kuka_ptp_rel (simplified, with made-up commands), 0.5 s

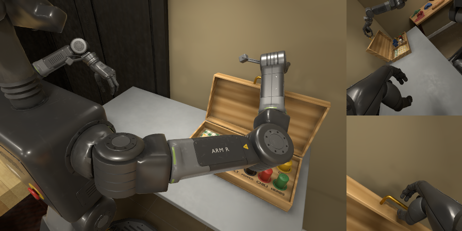R joints 77 46 -54 68 51 -51 21, 705 -381 335, 42 -1 -91, 91 -3 42, 28, tips 15 25 124, 24 69 125, 6 68 125, -10 40 66, -22 39 60. L joints 48 65 -34 109 104 -83 -42, 389 271 238, 0 0 -100, -21 98 0, 39, tips 15 -20 124, 24 -74 126, 6 -74 125, -10 -40 66, -21 -39 60. Torso joints 386. Base. Camera -138 -441 724, 66 43 -62, 53 -85 -1

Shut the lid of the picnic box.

R: PTP_REL {A1 -0.71, A2 -0.82, A3 -0.09, A4 -1.59, A5 -0.27, A6 1.47, A7 -0.47}
L: GRIP(39.3)
